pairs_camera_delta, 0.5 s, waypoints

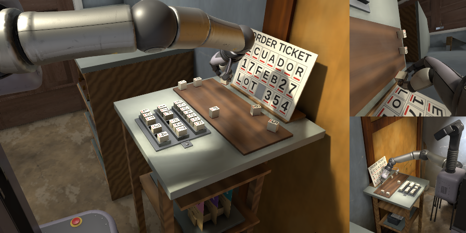R 158 -125 900, 38 55 74, -66 -40 63, 11, tips 13 22 104, 13 55 106, 5 37 58, -8 34 52. Base. Camera 1261, -2 -83 -55

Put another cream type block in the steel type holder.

position x=-53 y=+11 z=-46 rotation rx=+0.5 ry=+23.8 rz=+15.8 grip=-11 thumb thumb_x=+0 thumb_y=+6 thumb_z=-1 index index_x=+1 index_y=-7 index_z=-2 middle middle_x=+0 middle_y=+0 middle_z=-2 ring ring_x=+0 ring_y=+0 ring_z=-1 | base forward=+0 left=+0 turn_left=+0.0
